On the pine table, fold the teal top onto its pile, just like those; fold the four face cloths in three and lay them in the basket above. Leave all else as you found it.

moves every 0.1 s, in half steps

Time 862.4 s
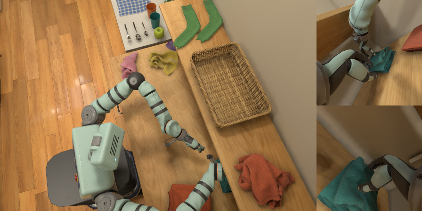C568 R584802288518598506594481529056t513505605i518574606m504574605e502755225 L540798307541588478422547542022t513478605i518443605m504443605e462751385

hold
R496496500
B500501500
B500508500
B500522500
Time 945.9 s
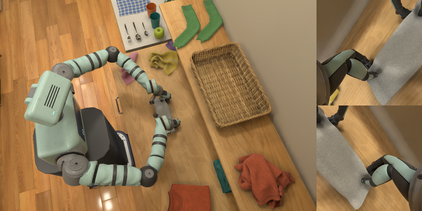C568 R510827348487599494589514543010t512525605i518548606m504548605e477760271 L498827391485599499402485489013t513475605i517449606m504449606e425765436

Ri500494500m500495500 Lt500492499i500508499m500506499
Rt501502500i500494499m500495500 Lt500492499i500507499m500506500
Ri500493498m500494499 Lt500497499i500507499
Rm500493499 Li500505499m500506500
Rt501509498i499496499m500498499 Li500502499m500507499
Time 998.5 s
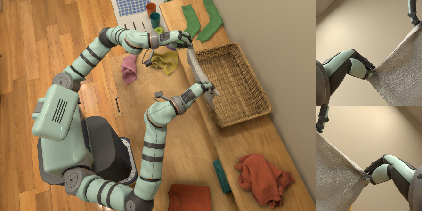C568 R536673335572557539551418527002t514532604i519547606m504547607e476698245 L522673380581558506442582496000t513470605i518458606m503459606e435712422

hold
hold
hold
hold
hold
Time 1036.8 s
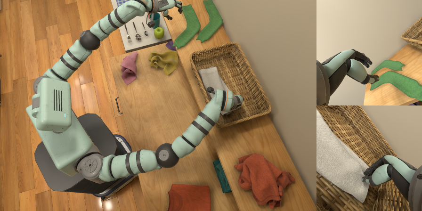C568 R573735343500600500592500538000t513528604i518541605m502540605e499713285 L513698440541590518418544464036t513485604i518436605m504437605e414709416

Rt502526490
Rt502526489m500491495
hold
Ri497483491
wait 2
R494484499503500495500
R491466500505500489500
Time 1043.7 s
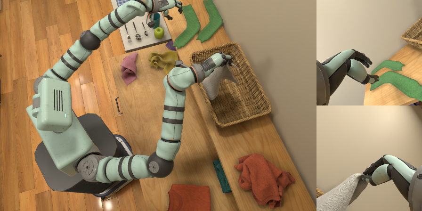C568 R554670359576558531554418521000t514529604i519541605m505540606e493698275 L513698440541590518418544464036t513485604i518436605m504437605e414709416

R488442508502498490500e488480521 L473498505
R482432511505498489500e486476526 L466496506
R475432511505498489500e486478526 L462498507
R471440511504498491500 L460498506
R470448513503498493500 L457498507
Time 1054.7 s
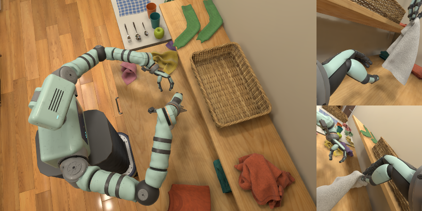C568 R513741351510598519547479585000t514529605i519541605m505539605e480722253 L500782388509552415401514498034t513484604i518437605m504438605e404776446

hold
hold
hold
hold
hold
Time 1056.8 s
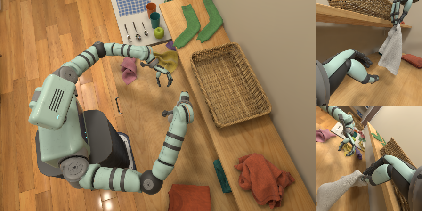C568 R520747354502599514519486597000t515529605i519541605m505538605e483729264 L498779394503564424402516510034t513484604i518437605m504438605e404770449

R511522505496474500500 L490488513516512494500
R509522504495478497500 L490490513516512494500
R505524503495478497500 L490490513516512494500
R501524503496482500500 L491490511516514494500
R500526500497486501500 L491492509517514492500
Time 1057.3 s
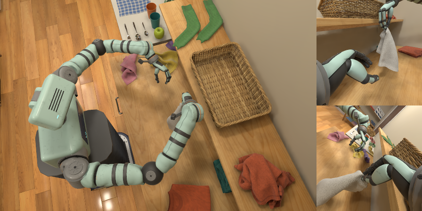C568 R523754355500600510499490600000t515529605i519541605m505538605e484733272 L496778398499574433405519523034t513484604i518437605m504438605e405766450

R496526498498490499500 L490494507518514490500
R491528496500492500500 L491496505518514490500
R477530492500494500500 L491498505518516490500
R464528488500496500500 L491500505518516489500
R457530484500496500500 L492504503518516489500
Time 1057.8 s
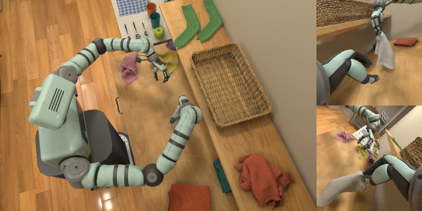C568 R519763354499600509490491599000t515529605i519541605m505538605e484739269 L494778401498585448412523541034t513484604i518437605m504438605e406765450

R451530482 L491506500516516490500
R452530485e495516463 L493506497513514491500
R456530486 L495504496513512491500
R456530486 L495504496512510492500
R456528486 L495504496511510494500
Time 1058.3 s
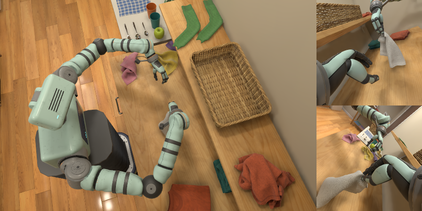C568 R507773351500600509489491599000t515529605i519541605m505538605e483744258 L492780401500592460420524555034t513484604i518437605m504438605e406765450

R457528484 L496504494510510493500
R457528484 L496504494508508493500
R456526486 L494506493508508493500
R458528487 L495506491508508493500
R460530486 L497506492507508494500
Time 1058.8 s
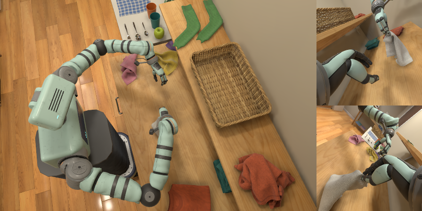C568 R495781347500600509489491599000t515529605i519541605m505538605e480749251 L492783400504594467427525563034t513484604i518437605m504438605e407766449

R459530488 L496506494507508494500
R461532489 L496508494507508494500
R464534488 L496508494507508494500
R466532489 L496508494507508494500
R466532489 L497510492505508494500
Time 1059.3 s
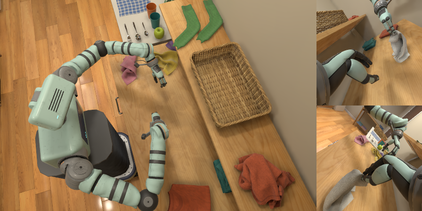C568 R485791344499600509489491599000t515529605i519541605m505538605e478754246 L492786399506596473433524570034t513484604i518437605m504438605e407768448

R465532490 L497510492505508494500
R465532490 L497508492504508495500
R467530489 L497510492504508495500
R469528490 L497510492504508495500
R469526490 L496510489504506495500
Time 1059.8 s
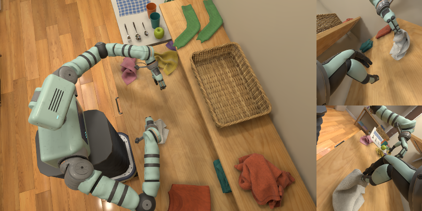C568 R476800342499600509489491599000t515529605i519541605m505538605e475760242 L491789397509597477440524576034t513484604i518437605m504438605e408770447

R469526490 L496510489504506495500
R471524491 L499510488503508497500
R471524491 L500512487505508498500
R473522492 L500512487505506498500
R475520493 L498510486505506498500
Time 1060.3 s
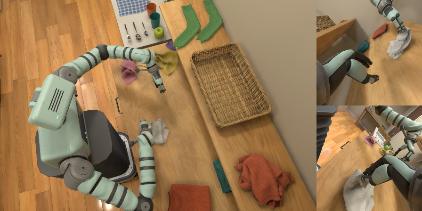C568 R469808340499600509489491599000t515529605i519541605m505538605e472765240 L491793394510597480446522581034t513484604i518437605m504438605e409772445

R476520491 L498510486505506498500
R477518492 L499508488503506497500
R485510495 L499504493
R494500499 L497500497
hold
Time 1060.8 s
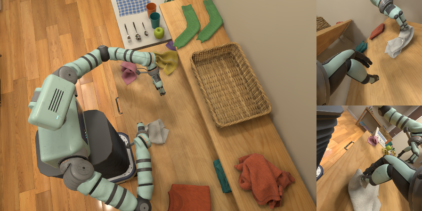C568 R465812338499600509489491599000t515529605i519541605m505538605e470768239 L491796392511598482449521584034t513484604i518437605m504438605e410773444

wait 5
R497498501
hold
hold
hold
L500500485502502501500t500499500
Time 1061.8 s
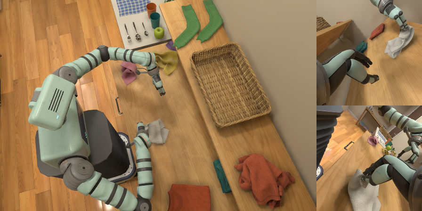C568 R465812339499600509489491599000t515529605i519541605m505538605e470768239 L491796392511598482449521584034t513484604i518437605m504438605e410773444

L503506469504504502500t500493499i500504500m500502500
L502508461504506502500t500498500i500501500
L501510459504506502500t500495500i500503500
L503514455505506503500t501487497i500508498m500505498
L503516455505506503500t500498500i500501500m500501500
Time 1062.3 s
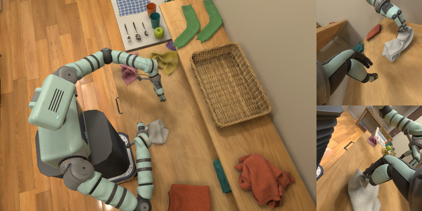C568 R465812339499600509489491599000t515529605i519541605m505538605e470768239 L493799382508599485453517587023t513477604i518442605m504440605e416775440

L504518453504506502500t500504501
L502522453504506502500
L501524454505506503500
L500524456505506503500t500502500
L500526456505506503500
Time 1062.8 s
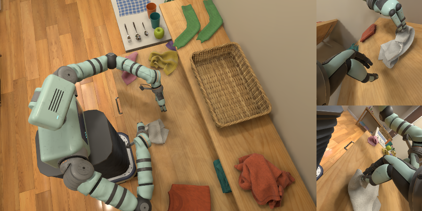C568 R465812338499600509489491599000t515529605i519541605m505538605e470768239 L494806370505599490458512590027t513480605i518441605m504440605e422777432

L500526458504506502500
L500526462504504502500
L499530464504504500500
L497530468504504500500
L497530472504504502500
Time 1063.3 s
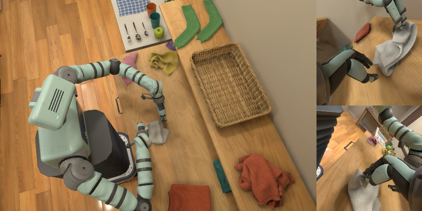C568 R465812338499600509489491599000t515529605i519541605m505538605e470768239 L494815359503600494462507592028t513481605i518440605m504440605e426780425

L498526475
L497522479502502501500
L497512488
hold
hold
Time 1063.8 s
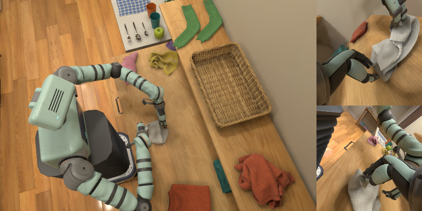C568 R465812338499600509489491599000t515529605i519541605m505538605e470768239 L494821355502600495464505593028t513481605i518440605m504440605e427782421

hold
hold
L497504501
L496510500
L494514499
L494516499
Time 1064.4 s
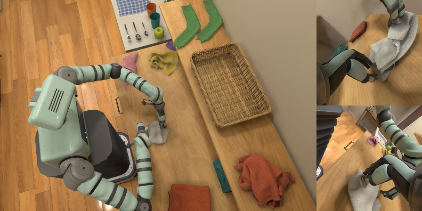C568 R465812338499600509489491599000t515529605i519541605m505538605e470768239 L493823355502600495464505593028t513481605i518440605m504440605e426784421

L494518499
L494518499
L496514500
L496512500
hold
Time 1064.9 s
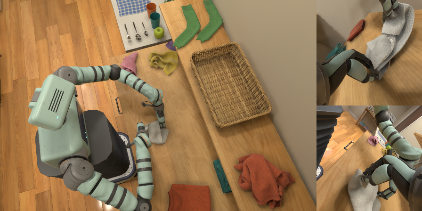C568 R465812338499600509489491599000t515529605i519541605m505538605e470768239 L492828355502600495464505593028t513481605i518440605m504440605e425786420

hold
L497498501
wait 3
Lt500495500i500504500m500505500
hold
Lt500495500i500504500m500505500
Lt500495500i500504500m500505500
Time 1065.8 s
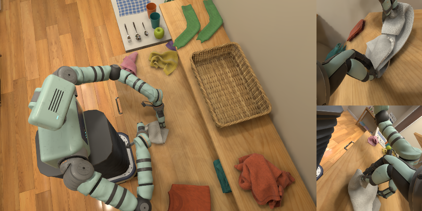C568 R465812338499600509489491599000t515529605i519541605m505538605e470768239 L492828355502600495464505593018t513476605i518444605m504446605e425786420

Li500504500m500505500
Lt500495500i500504500m500505500
Lt500495500i500504500m500505500
Lt500495500i500504500m500505500
Lt500495500i500505500m500505500
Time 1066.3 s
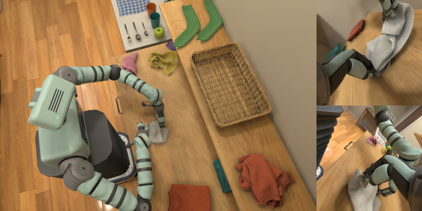C568 R465812338499600509489491599000t515529605i519541605m505538605e470768239 L492828355502600495464505593006t513470605i518450605m504453606e425786420

Lt500494500i500505500m500506500
Lt500494500i500506500m500506500
Lt500492499i500507500m500507499
Lt500497499i500508499
Li500509498m500503498
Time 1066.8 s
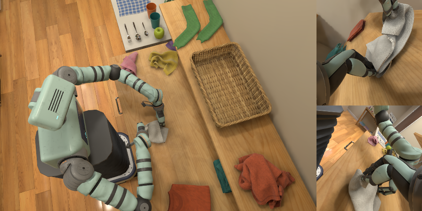C568 R465812338499600509489491599000t515529605i519541605m505538605e470768239 L492828355502600495464505593003t513471606i518455606m503456607e425786420

Lt501488497i499507498m500506497
Lt502477493i499511496m500508496
Lt503469487i498517492m501511494
Lt503467486i498519491m501511494
Lm501511494
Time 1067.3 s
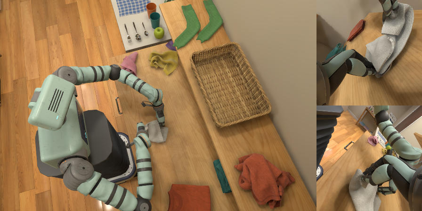C568 R465812338499600509489491599000t515529605i519541605m505538605e470768239 L492828355502600495464505593000t513468606i518455606m506458606e425786420

Li498520491
hold
hold
L497502501
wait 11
L497494505e496504498
L499486513498498499500
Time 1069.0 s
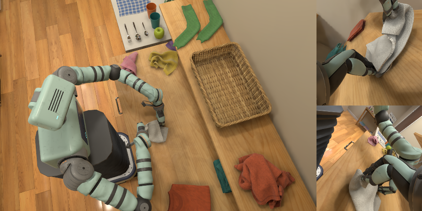C568 R465812338499600509489491599000t515529605i519541605m505538605e470768239 L492828355502600495464505593000t513468606i518455606m507457607e424786420

L501480518498496499500
L502474521498496499500
L502472521498496499500
L502474521498496499500
L501476518496498498500
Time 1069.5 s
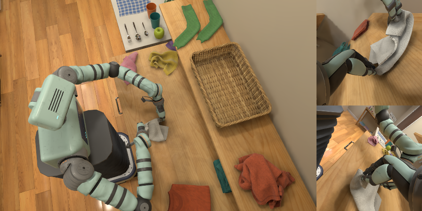C568 R465812338499600509489491599000t515529605i519541605m505538605e470768239 L493822361503600493460507591000t513468606i518455606m507457607e423784424

L500478513498498499500
L498488508
hold
hold
L498496499
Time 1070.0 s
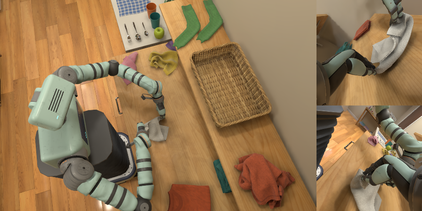C568 R465812338499600509489491599000t515529605i519541605m505538605e470768239 L494820363503600492459508591000t513468606i518455606m507457607e423783426

R500496500 L497494501498498499500
R507492494500504500500 L500486509498492499500
R515488491500508500500 L501474516499486497500
R520484489500510500500 L502468521497484497500
R522482490500512500500 L503466523496482498500
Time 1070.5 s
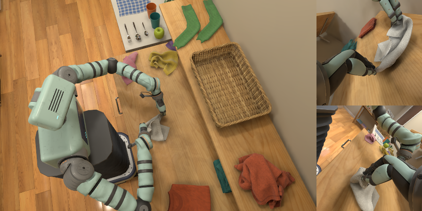C568 R469809337499600509496491599000t515529605i519541605m505538605e470766237 L494815366506599491450511586000t513468606i518455606m507457607e421782429

R524482491503514499500 L504464524496480498500
R527480490503516499500 L504462524496478498500
R528478491500516500500 L504462524498478499500
R531476495500518500500 L506460525499476497500
R534474498503520499500 L506458525497476497500
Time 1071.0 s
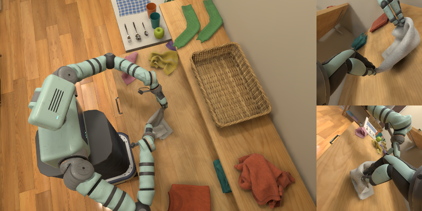C568 R477804335501599510511489599000t515529605i519541605m505538605e470762234 L497804373509599490433514573000t512468606i518455606m507457607e419778434

R538474500503522499500 L507456528496474498500
R541472501501524498500 L509456528498474499500
R545468503501526498500 L509454528499474497500
R548468505503526499500 L509452528499474497500
R549468507503528499500 L512452527499472497500
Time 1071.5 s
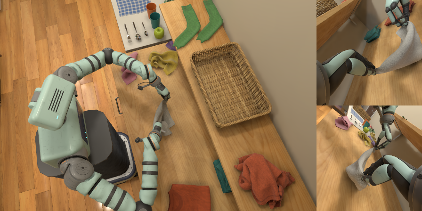C568 R490797335504599512534488593000t514529605i519541605m505539605e472759235 L500792381513599491417516554000t512468606i518455606m507457607e418773439

R551466508501530498500 L512454527499472497500
R550464510501530498500 L511456525499474497500
R546466510503530497500 L511458520501474498500
R542468510503530497500 L510460518500472500500e512484497
R540470509501528498500 L509462515500474500500
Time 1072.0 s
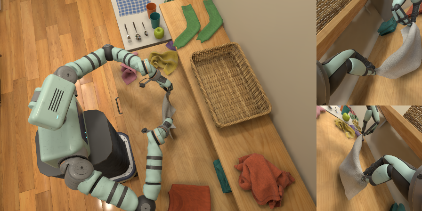C568 R504788338508599512559486580000t514529605i519541605m505539605e475755240 L503782387516599495406517530000t512468606i518456606m507457607e420767441

R537470510501528498500 L509464515501476498500
R534472511501528498500 L508466512501476498500
R530474512501526498500 L506468511500476500500
R529474509502524496500 L506470511500476500500
R529476509502524496500 L505472509500478500500
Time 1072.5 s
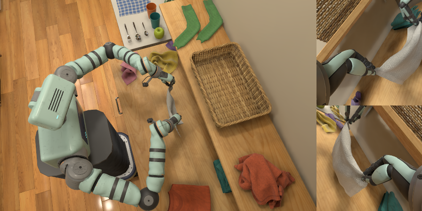C568 R514781341512599510576484563000t514529605i519541605m505539606e479752248 L506774391517598498402517508000t511468606i518456606m507457607e423761440

R527476508501524498500 L504474506500480500500
R523478508501522498500 L504476506500480500500
R521480507501520498500 L505480504501482498500
R519480507501520498500 L503480503501482498500
R518482504501518498500 L503482503500484500500
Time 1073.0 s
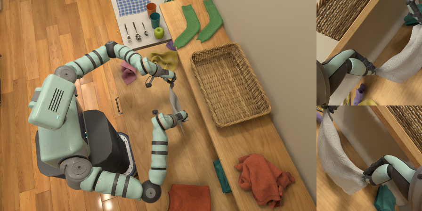C568 R521776343515599508587483546000t513529605i519541605m505540606e481749255 L508768393518598502402518491000t511468606i518456606m507457607e427757438

R514484504501516498500 L502484501500486500500
R507488503501510498500 L500490500
hold
L496496498
L496496498
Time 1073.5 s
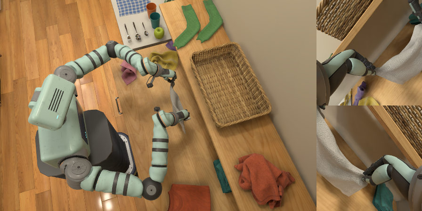C568 R523775344516598508590482541000t513529605i519541605m505540606e482748258 L508767393518598502403518486000t511468606i518456606m507457607e428755437

hold
L498496499500498500500
hold
hold
hold
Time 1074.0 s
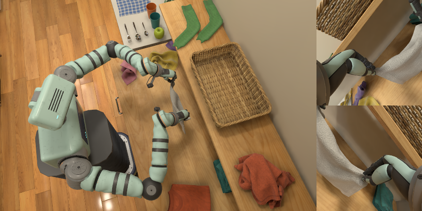C568 R523775344516598508590482541000t513529605i519541605m505540606e482748258 L508767393517598503403518486000t511468606i518456606m507457607e428755437

hold
hold
hold
hold
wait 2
R504510500 L504506502
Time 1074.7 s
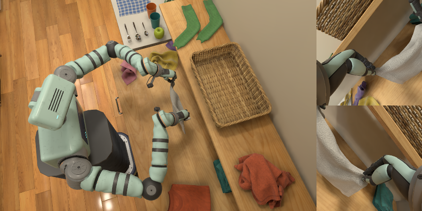C568 R523775344516598508590482541000t513529605i519541605m505540606e482748257 L508767393517598503403518486000t511468606i518456606m507457607e428755437

R512524503 L511516505
R512528503501500498500 L511520505501500498500
R508528502 L507520503
R504528500502500496500 L503518503500500496500
R500526500 L499520502
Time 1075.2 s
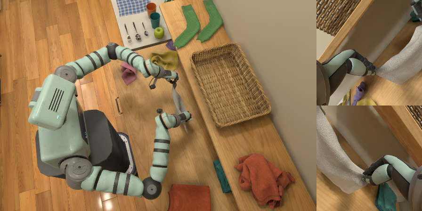C568 R526783344517598508589481541000t513529605i519541605m505540606e481753258 L511773394519598503403519486000t511468606i518456606m507457607e427759437

R496526498502500496500 L498520499500500496500
R495526497503500495500 L494522499503500495500
R485526495503502495500 L485522495501500494500
R475526493503500493500 L475524493501500494500
R465524490503500493500 L465524490502500492500
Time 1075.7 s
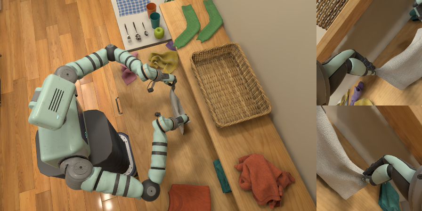C568 R523791344522597510588476540000t513529604i519541605m505540606e479759256 L509780393524597503404524486000t511468606i518456606m507457607e424765438

R461524489503500495500 L459524488502500492500
R462526487503500495500 L459526488501500494500
R462526487 L463526490
R461528489502500496500 L464526488501500498500
R459528488 L460526486501500498500
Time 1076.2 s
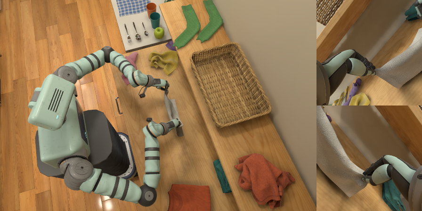C568 R513799341527596512587470539000t513529604i519541605m505540606e476767251 L499788390529596504405529486000t511468606i518456606m507457607e416772440

R458528487501500498500e488520488 L458526487501500498500
R458528487e488520488 L457526489499500497500
R457528489e485524489 L457528489
R457528489e484526491 L458530487
R459530488e484524491 L458530485
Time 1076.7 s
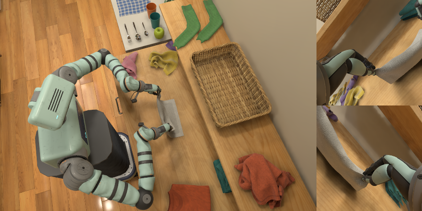C568 R502808337528595513587469539000t513529604i519541605m505540606e472773247 L487796387531595504406531486000t511468606i518456606m507457607e409778442

R459532488499500502500e484524492 L459532488501500503500
R461532489497500505500e485522493 L459532488500500504500
R461532489497500507500e487520494 L459532488499500506500
R464530488497500507500e486518496 L461530489500500509500
R466528489497500507500e488516497 L464530488499500511500
